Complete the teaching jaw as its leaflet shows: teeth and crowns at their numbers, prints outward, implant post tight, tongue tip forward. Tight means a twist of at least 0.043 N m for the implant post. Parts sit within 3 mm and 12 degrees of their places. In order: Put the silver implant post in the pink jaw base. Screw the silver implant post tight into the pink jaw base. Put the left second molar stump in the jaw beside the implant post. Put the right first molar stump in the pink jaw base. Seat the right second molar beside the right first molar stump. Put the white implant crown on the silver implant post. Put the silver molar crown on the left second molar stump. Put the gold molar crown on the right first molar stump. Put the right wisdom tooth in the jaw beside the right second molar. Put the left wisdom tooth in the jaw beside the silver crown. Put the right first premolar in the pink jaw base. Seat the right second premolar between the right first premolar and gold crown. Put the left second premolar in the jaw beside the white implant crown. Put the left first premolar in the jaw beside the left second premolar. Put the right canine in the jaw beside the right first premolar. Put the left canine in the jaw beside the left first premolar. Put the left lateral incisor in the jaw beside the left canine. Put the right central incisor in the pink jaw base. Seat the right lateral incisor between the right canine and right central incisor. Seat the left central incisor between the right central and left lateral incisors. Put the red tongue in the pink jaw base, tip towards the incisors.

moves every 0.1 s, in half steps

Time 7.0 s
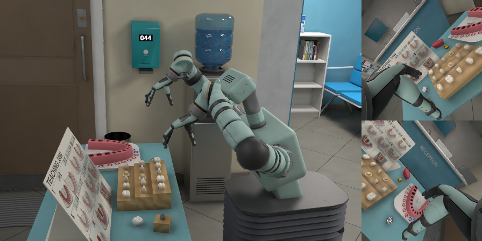C519 R483617649500600500402500482081t513490603i518589604m503590605e519602721 L504628566500600500598500518081t513510603i518411604m503410605e556609506

R503496500 L503496500
R504490501 L504490501e503490503
R507476501499500501500e508478500 L507476501499500501500e514472502
R509458502500500503500e516458501 L509458502500500503500e523452504
R510446504500500503500e517446499 L509446502e524442506
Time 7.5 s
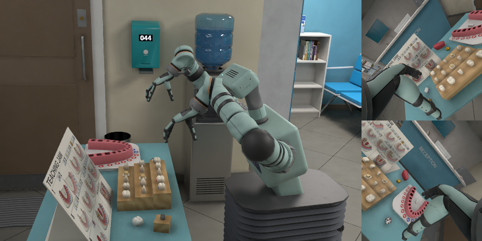C519 R484610649499600500402499482081t513490603i518589604m503590605e522596721 L505621566499600499598501518081t513510603i518411604m503410605e560603506

R507440501e518442498 L507440501e520438507
R503448500e515444495 L503448500e517444507
R499458499e513452498 L500458500e513452506
R497462500e511454497 L497460500e512454505
R499458501e513454498 L499458501e513452506
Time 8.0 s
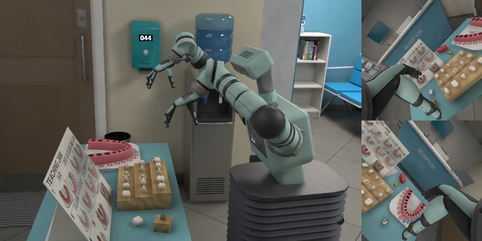C519 R484597649499600500402499482081t513490603i518589604m503590605e527581721 L505608566500600500598500518081t513510603i518411604m503410605e565587508

R501462501e511456497 L501462501e512456505
R501466499500500500500e508458497 L501464501e509460505
R499466499e508458497 L499466499e509458505
R497472500e507460498 L499472499500500500500e507460504
R497486500500500500500e504474498 L497486500e503474503
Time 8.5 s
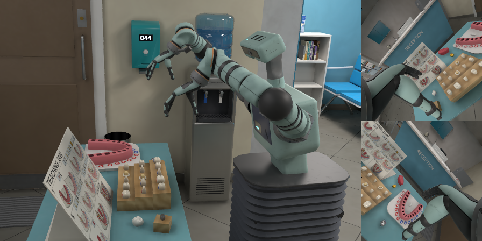C519 R483588649499600500402499482081t513490603i518589604m503590605e530568720 L505599566500600499598500517081t513510603i518411604m503410605e569574509

R497498500 L497498500
hold
L500496500500500500500
R503494500500500500500
hold
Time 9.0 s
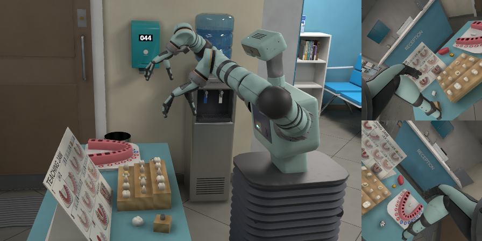C519 R482589649500600500402500482081t513490603i518589604m503590605e530567720 L504600566500600499598500517081t513510603i518411604m503410605e569573510

Rm500499500
Ri498500500m500487500
Ri497500500m500460488
Ri496500500m501453471
Rm502462460
